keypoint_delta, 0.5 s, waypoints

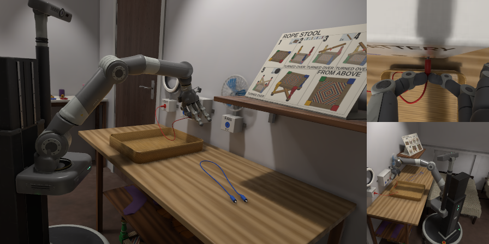R 69 279 1396, 24 94 25, 62 6 -78, 1, tips 0 -14 159, 30 120 161, 0 10 161, -30 120 161. Base. Camera 439, 2 22 98, 100 -8 0

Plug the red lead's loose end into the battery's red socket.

R506498501501501498495501505t500502498i500501499m500493496r500497502 B500500500
